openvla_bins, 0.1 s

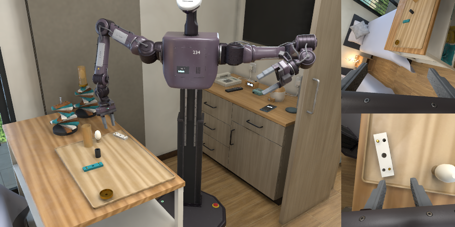R -364 70 1983, 17 95 25, -69 30 -66, 44. L 397 -125 1438, -86 50 12, 39 49 78, 110. Base. Camera 951, 0 -91 -41

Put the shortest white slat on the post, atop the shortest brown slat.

135 131 131 127 122 127 102 128 128 128 128 128 128 255 128 128 128
